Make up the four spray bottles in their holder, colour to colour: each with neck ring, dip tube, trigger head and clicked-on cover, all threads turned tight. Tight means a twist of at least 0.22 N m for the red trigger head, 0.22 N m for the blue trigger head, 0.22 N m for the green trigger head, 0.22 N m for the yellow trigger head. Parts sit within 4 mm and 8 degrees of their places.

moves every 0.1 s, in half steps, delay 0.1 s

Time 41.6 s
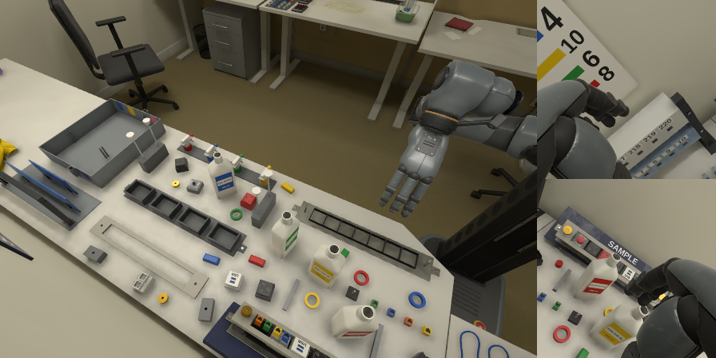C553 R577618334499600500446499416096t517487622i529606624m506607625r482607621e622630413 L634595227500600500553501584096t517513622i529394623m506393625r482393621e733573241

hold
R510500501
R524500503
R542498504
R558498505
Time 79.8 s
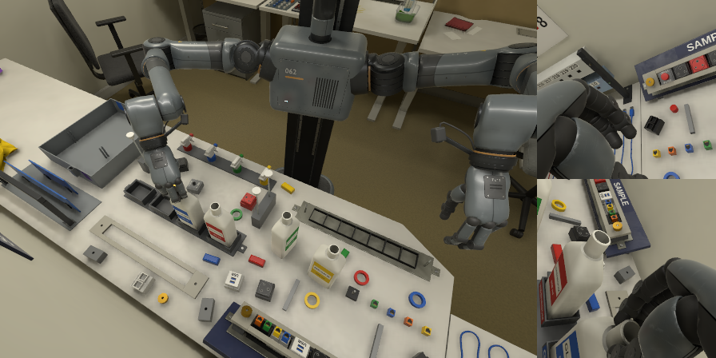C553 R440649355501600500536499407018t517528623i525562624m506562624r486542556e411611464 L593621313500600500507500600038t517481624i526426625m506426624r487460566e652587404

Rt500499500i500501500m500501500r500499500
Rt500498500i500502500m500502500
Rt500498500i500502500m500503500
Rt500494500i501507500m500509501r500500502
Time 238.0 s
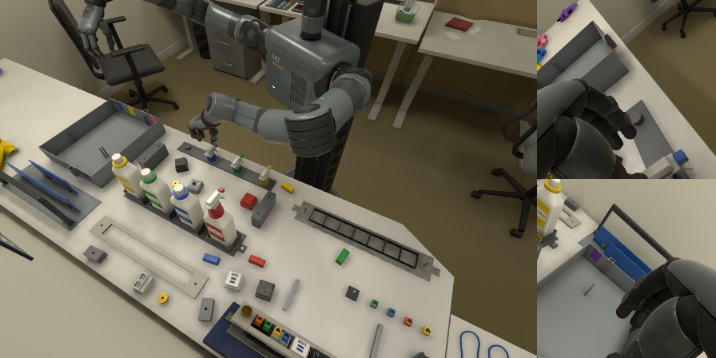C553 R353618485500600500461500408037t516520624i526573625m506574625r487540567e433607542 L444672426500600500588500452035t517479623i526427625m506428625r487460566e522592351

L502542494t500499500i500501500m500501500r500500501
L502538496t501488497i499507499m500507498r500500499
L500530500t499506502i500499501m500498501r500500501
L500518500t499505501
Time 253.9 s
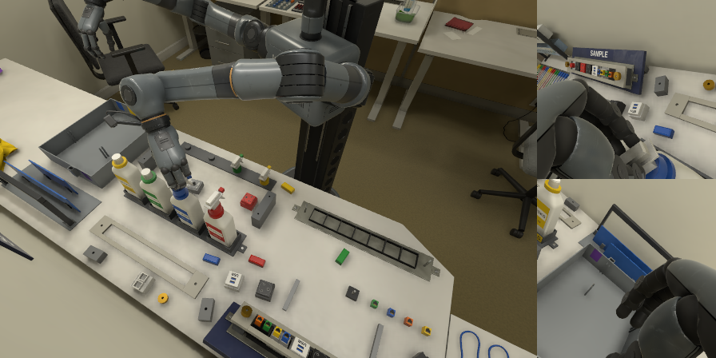C553 R353618485500600500461500408037t516520624i526573625m506574625r487540567e433607542 L440637354500600500447500585015t516470624i525438625m506438625r487460567e515571366

L500500500500506500500t500498499i500503499m500501499
L500500500500538500500t501491497i500506498m500502498r500500499
L500500498498574500500t501490498r500500498e552482471
L502500500498596500500t501492498m500502499r500500497
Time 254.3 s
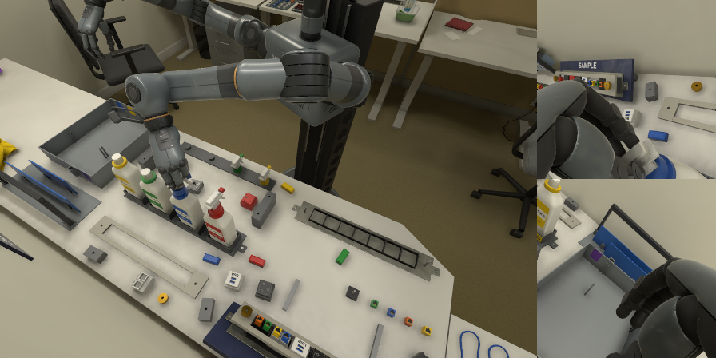C553 R353618485500600500461500408037t516520624i526573625m506574625r487540567e433607542 L439637354500600500464500593012t517469623i525440625m506440624r487460566e518570365

L502500500500606502500
L502500500500608502500r500499498e593504453
L500500500500610502500
L500498500500610502500e586520461
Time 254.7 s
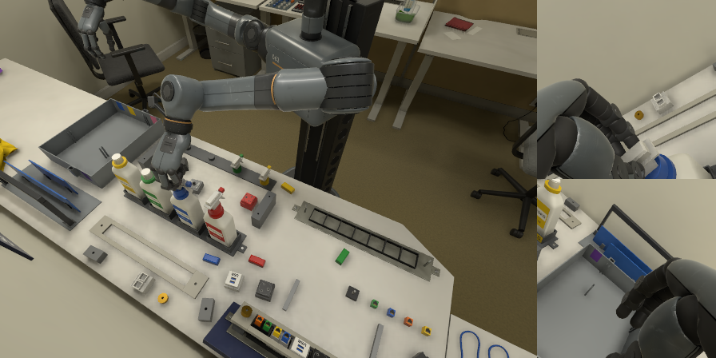C553 R353618485500600500461500408037t516520624i526573625m506574625r487540567e433607542 L440637354500600500541500591011t517468623i525440625m506441623r487459563e535569356

L500498500500608502500
L500498500500600502500t500492498i499506498m500502500r500500498
L500498498500594502500t500491498i499507498e539520486
L500496498500588502500t500490497m500503499
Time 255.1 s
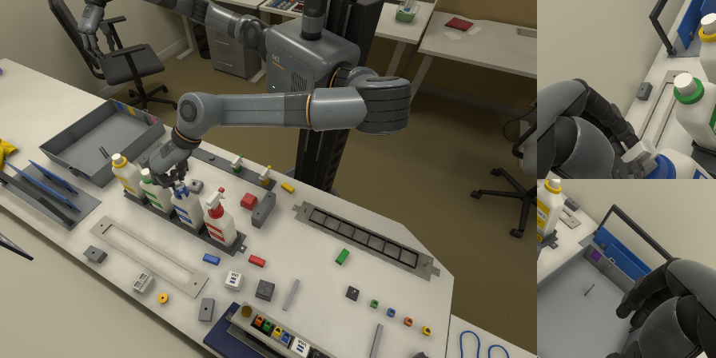C553 R354618485500600500461500408037t516520624i526573625m506574625r487540567e433607542 L440637354500600499593500536011t517468623i525440625m506441624r487459562e551574348

L498496498500584502500t500488497i499508498m500504499r500500499
L498498500500582500500t501487496i499509497m500505498r500500499e489552479
L498498500500586500500t501486496r500499498e470580472
L502500498500594500500t501484496i499510497m500506498
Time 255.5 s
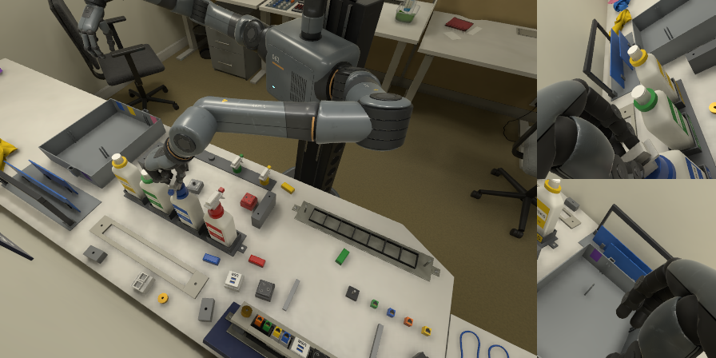C553 R353618485500600500461500408037t516520624i526573625m506574625r487540567e433607542 L439637355500600499596500473010t516468623i525441625m506442624r487459560e552580345

L502500496500598500500t501483495m500506497
L500500500498596500500
L500500504500566500500t502482494i499511496m500508496r500500499
L500502502500528498500
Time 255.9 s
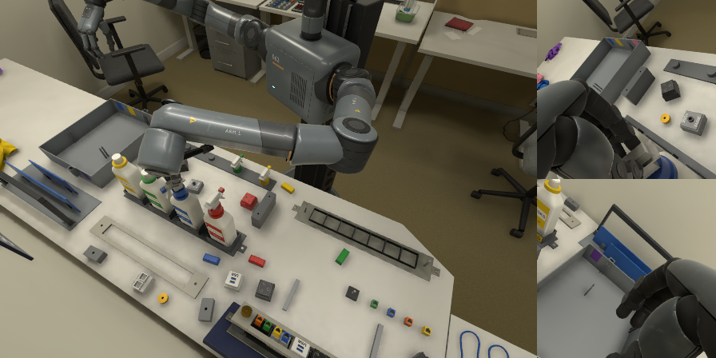C553 R353618485500600500461500408037t516520624i526573625m506574625r487540567e433607542 L439636354499600500557501418007t516466623i525441625m506443623r487458559e540593343

L502508500t503483494i499511496m500506498r500499498
Lt502493498i500504499m500502500r500500499
Lt502498500i500500501m500500501r500500501
Lt501500500i500499500m500499501r500501503
